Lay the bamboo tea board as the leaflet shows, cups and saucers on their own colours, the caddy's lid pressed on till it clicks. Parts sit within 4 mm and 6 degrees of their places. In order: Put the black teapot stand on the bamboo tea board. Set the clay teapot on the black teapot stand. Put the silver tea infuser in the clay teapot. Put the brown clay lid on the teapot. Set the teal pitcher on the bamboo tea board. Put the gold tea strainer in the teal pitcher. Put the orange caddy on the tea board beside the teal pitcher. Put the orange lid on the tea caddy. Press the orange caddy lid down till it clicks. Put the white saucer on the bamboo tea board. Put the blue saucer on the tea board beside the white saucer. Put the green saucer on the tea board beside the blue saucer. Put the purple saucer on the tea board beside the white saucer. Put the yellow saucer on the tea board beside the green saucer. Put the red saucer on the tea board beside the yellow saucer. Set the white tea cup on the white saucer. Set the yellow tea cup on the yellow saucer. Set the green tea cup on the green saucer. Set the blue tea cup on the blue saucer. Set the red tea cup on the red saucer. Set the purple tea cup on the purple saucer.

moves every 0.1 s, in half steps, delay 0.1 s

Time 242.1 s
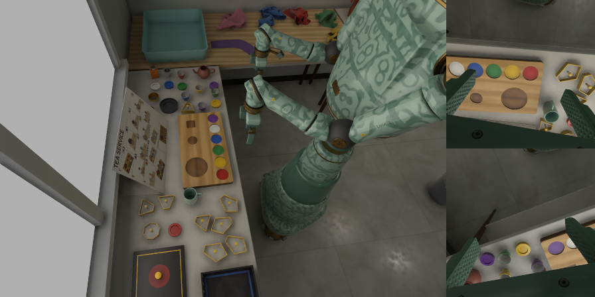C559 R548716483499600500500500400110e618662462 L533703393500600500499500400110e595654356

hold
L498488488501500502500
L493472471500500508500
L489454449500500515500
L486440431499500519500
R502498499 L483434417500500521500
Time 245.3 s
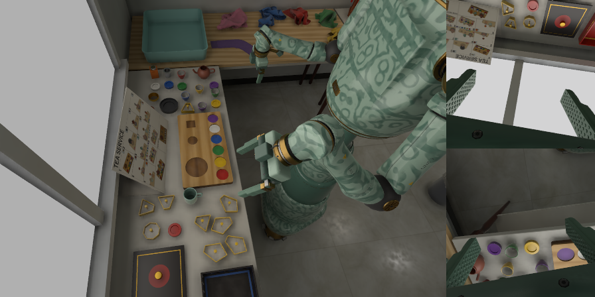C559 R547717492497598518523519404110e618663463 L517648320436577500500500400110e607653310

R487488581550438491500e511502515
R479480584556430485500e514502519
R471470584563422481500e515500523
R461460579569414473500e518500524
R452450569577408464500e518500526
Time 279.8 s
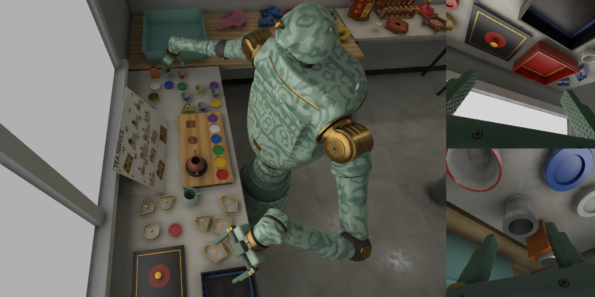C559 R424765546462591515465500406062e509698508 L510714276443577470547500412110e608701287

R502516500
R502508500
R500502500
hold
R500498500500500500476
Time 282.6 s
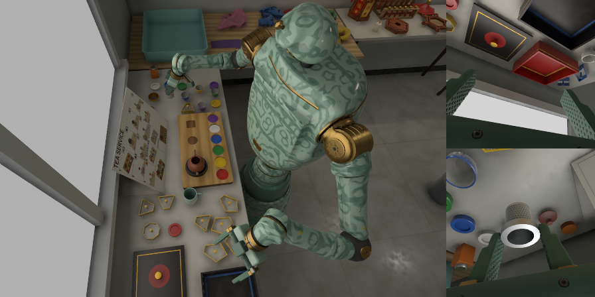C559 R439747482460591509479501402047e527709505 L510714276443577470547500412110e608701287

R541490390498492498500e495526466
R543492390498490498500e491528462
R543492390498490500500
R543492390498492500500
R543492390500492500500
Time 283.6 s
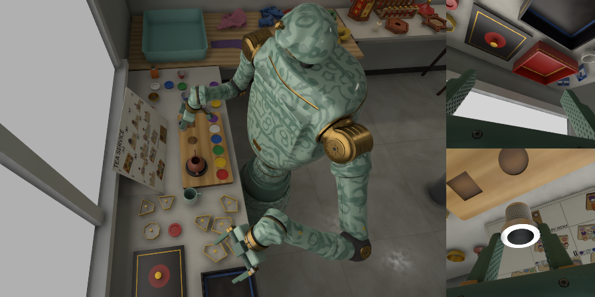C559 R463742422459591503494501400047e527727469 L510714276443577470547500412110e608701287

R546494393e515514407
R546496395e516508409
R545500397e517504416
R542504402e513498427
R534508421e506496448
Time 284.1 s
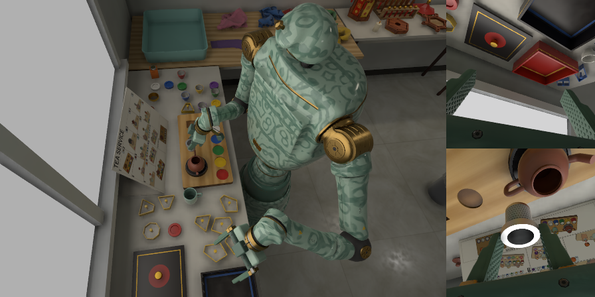C559 R474741397459591503496501400047e530729449 L510714276443577470547500412110e608701287

R525508446e502496468
R513506474
R504502493
R500500500
hold
hold
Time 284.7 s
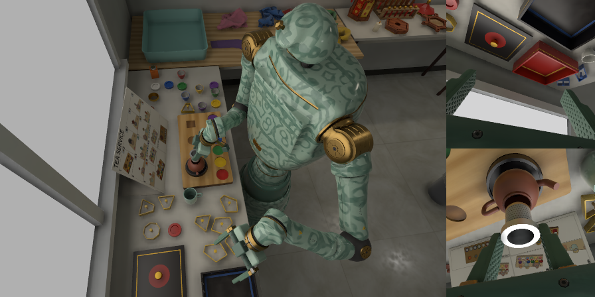C559 R478743387459591502496500400047e531729441 L510714276443577470547500412110e608701287

R500508500
R500516500498500498500
R500518500
R500520502
R500534500
R500546500
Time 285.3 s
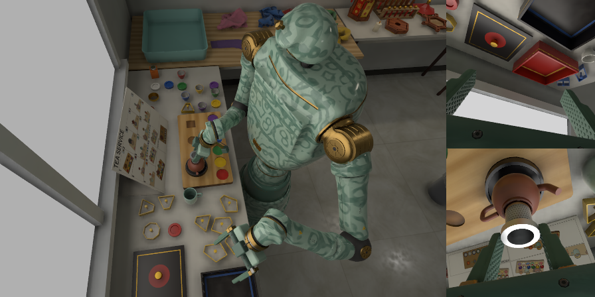C559 R478748387460592502496500400047e529729446 L510714276443577470547500412110e608701287

R500542502e475498532
R500528502
R500514500
R502508498
hold
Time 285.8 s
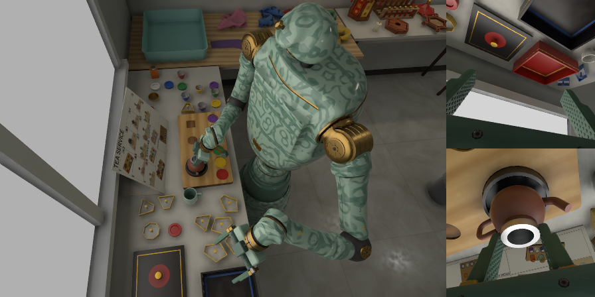C559 R478756387460592502496500400047e525728450 L510714276443577470547500412110e608701287

R502502500500500500500
hold
hold
R500500500
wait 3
R500500500500500500511
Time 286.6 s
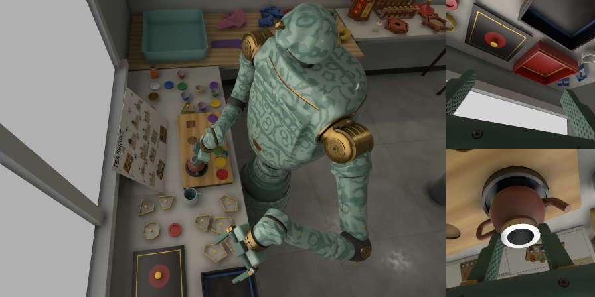C559 R478756387460591502496500400047e525728450 L510714276443577470547500412110e608701287

hold
hold
hold
R500490502
R499470506
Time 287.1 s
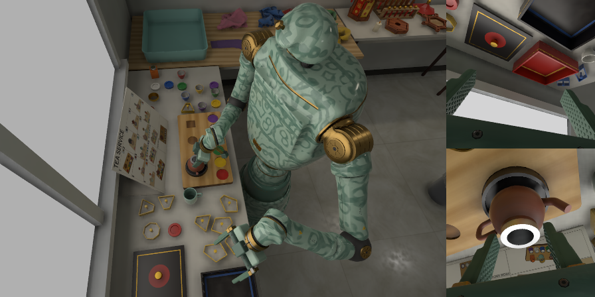C559 R478756387460592502496500400058e525728450 L510714276443577470547500412110e608701287

R494458519
R480464547498498498500
R468480575499496494473e492500549
R458496596501494494500
R453506603501494494500
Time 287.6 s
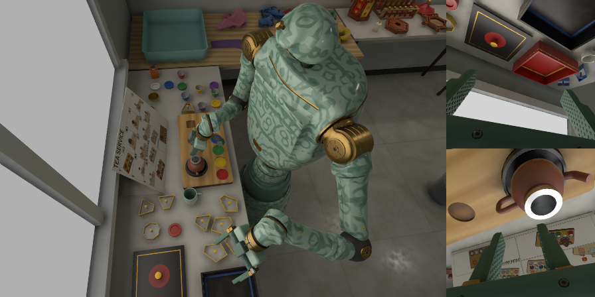C559 R473748398462593500498499400031e527729453 L510714276443577470547500412110e608701287

R453510603499494494500e474482597
R451510602499496494500e472472600
R448512604502496492500
R448514604502494492500
R449514602499494494500
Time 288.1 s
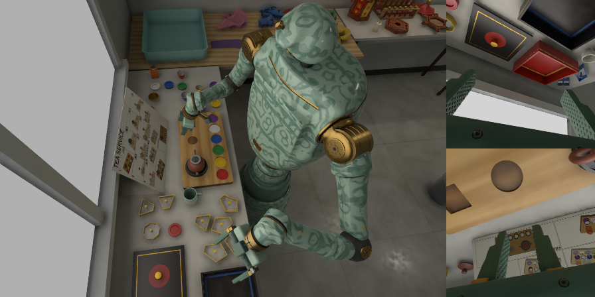C559 R459752429469595499504500400031e519721483 L510714276443577470547500412110e608701287

R447516599501494494500
R445518599501496494500
R443518599501496494500
R440520596501494494500
R438520594501494494500
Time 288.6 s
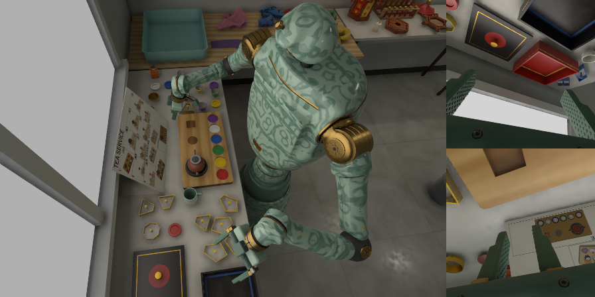C559 R444757454475597498509500400031e516711499 L510714276443577470547500412110e608701287

R435522591501494494500e473480513
R430522586501494494500e464484499
R423524580501494494500e450486486
R415524566501496494500
R407528544501496494500
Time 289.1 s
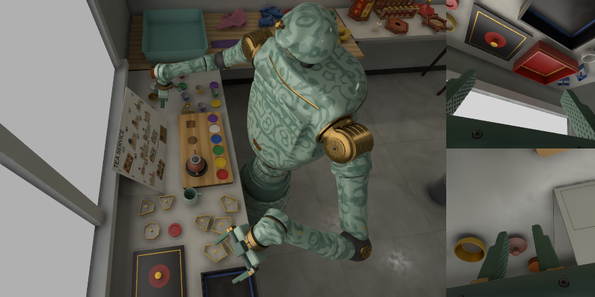C559 R426762475481598497513499401031e508706499 L510714276443577470547500412110e608701287

R411526519503494495500
R432522494503496496500
R456516485502498498500
R480508488
hold
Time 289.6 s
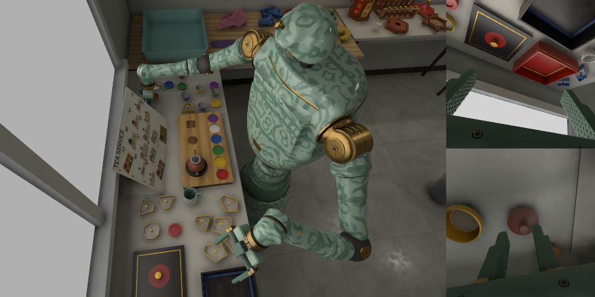C559 R408768478485599497516499401031e489703486 L510714276443577470547500412110e608701287

hold
hold
hold
R500500498
hold
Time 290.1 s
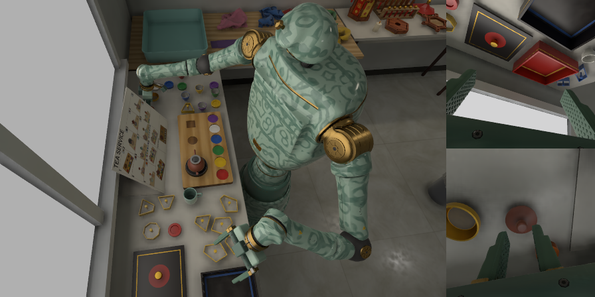C559 R408768477485599497516500401031e488703485 L510714276443577470547500412110e608701287

R500498498
hold
hold
R500514498
R498528498500498500500
R498528498
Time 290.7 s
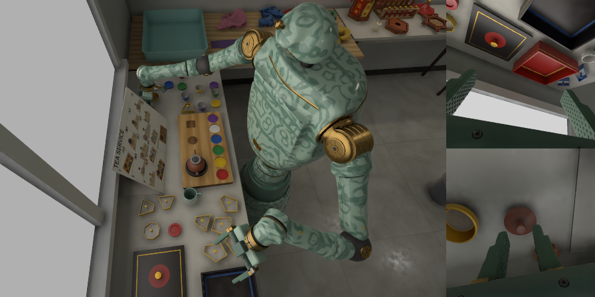C559 R408770477485599497516500401031e488703484 L510714276443577470547500412110e608701287

R500520500
R502514500
R500508500
hold
R500500500
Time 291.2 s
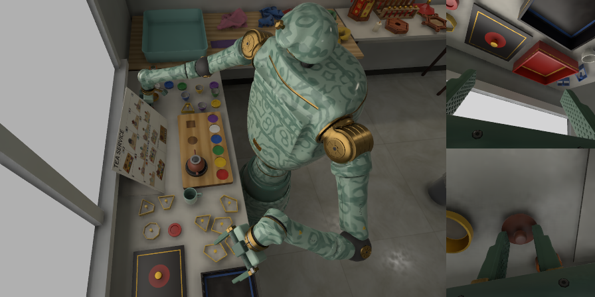C559 R408775477485599497517500401031e487703482 L510714276443577470547500412110e608701287

R502500500500500500469
hold
R500498500
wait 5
R500498502
hold
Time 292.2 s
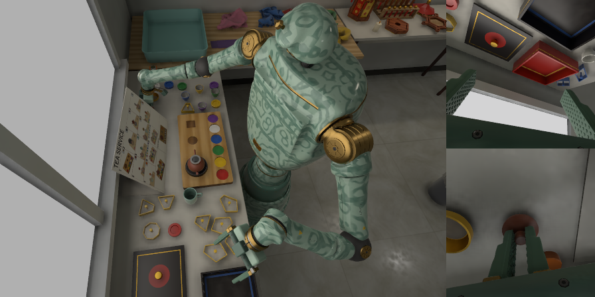C559 R408775477485599497517500401014e487703481 L510714276443577470547500412110e608701287

hold
hold
R512478502
R526458501
R559454500
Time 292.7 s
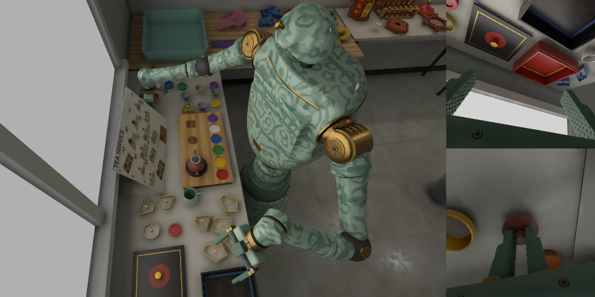C559 R409772477485599498517500401014e488703483 L510714276443577470547500412110e608701287

R589458494
R606462483
R606466468
R601470453
R595472444e554504527
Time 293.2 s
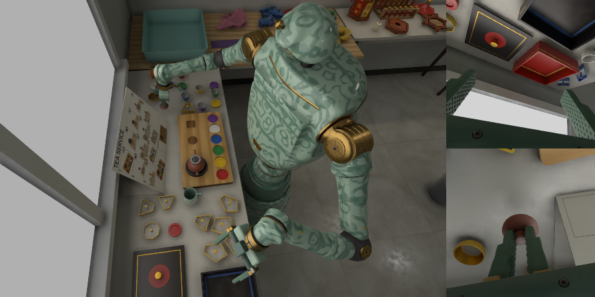C559 R435761470484599497517500401014e510705502 L510714276443577470547500412110e608701287

R589472432e540508512
R583474423
R574474415
R570476408e498516481
R563476403e488522467
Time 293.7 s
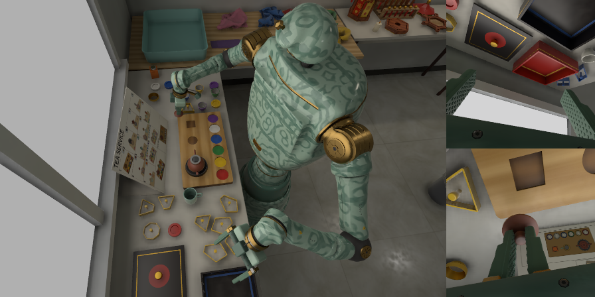C559 R456754450485599498517500401014e516708502 L510714276443577470547500412110e608701287

R557476399e478526457
R551478398e470530445
R546480395e467532432
R542480394e465530421
R538480391e460524416
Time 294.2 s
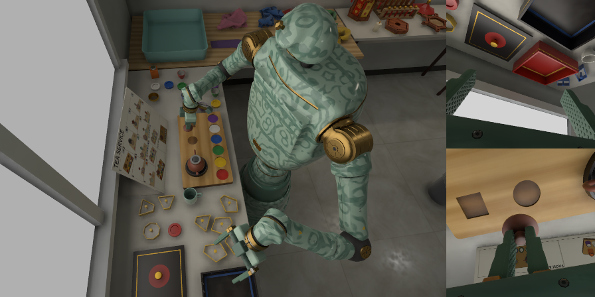C559 R468749426485599498517500402014e510714491 L510714276443577470547500412110e608701287

R535482389e441506421
R532482390e424486423
R530490394e426478422
R527496397e441480419
R521502417e463486431
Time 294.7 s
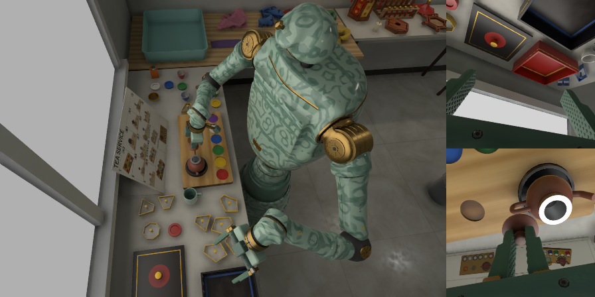C559 R477745395484599498517501402014e491713465 L510714276443577470547500412110e608701287

R516506442e484496450
R508506471
R504502491
hold
hold
R498510502
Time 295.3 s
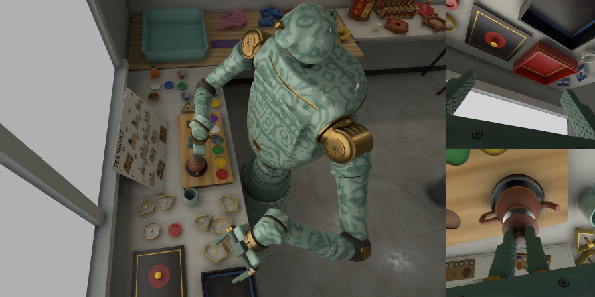C559 R479746387485599497517500402014e489713458 L510714276443577470547500412110e608701287

R497520504
R499522504
R502520502
R500516500
R500510500
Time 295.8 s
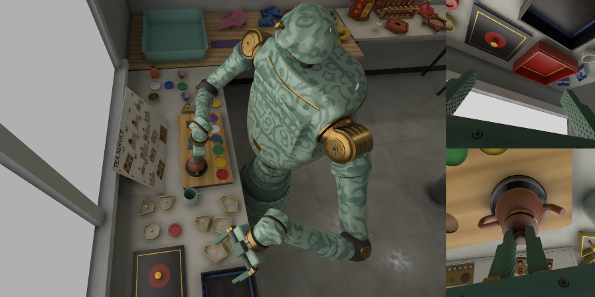C559 R479751387485599497517500402014e492715459 L510714276443577470547500412110e608701287

hold
R502502502
hold
hold
R502502500500502500510
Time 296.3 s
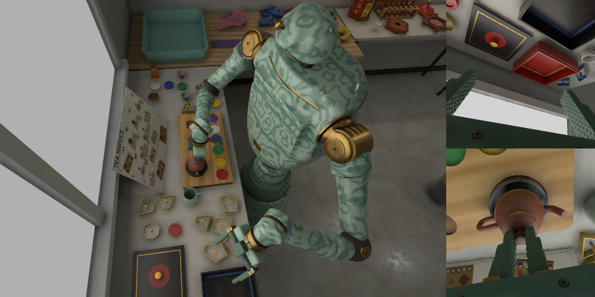C559 R479752387484599497517500402014e492715459 L510714276443577470547500412110e608701287

hold
R500496500
R500476500
R499458494500500498500
R497456473499498496500
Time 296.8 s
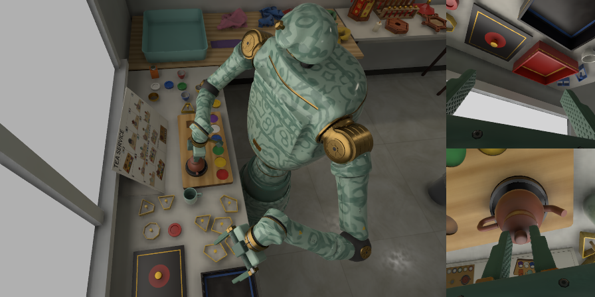C559 R479750387484599498516500401024e492714459 L510714276443577470547500412110e608701287

R494466450499500494540e461468449
R490482427502500490540
R488498410502500488530
R489520404502500488500
R488538408500500490500
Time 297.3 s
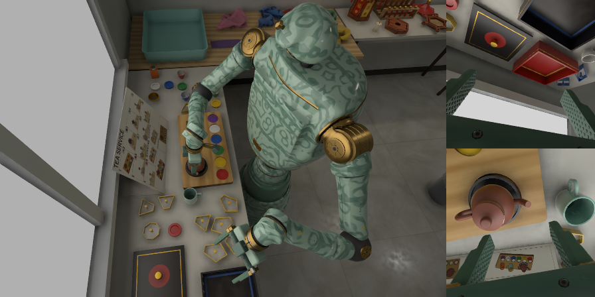C559 R477744373491600499517500401072e485708443 L510714276443577470547500412110e608701287

R490550416500500492500
R491554425500500492500
R493546444
R495534462498500498500
R498518481
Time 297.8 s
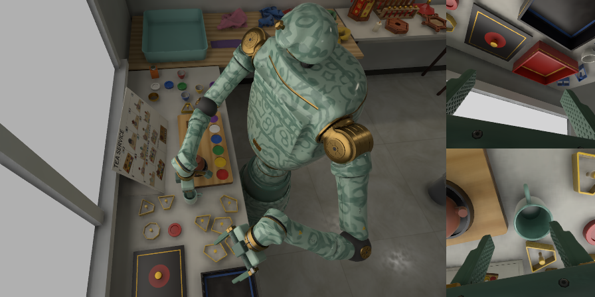C559 R474756351500600501516501401072e491705420 L510714276443577470547500412110e608701287

hold
hold
hold
hold
R505510497
